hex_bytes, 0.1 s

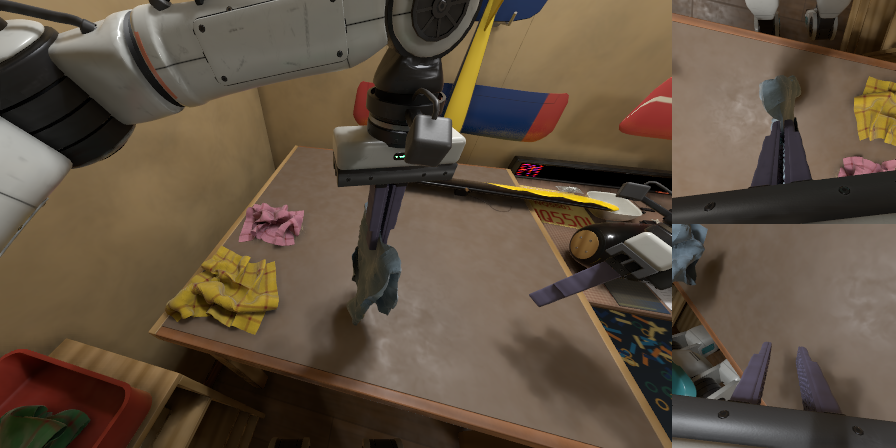R 390 393 200, -50 87 -2, 82 47 33, 34. L 62 261 228, 0 100 0, -99 0 -12, 3. Base. Head 0 45. Camera 1307, 0 71 71, 100 0 0

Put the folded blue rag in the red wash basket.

800800800800800800BBA800800800800800800FE2800800834800800
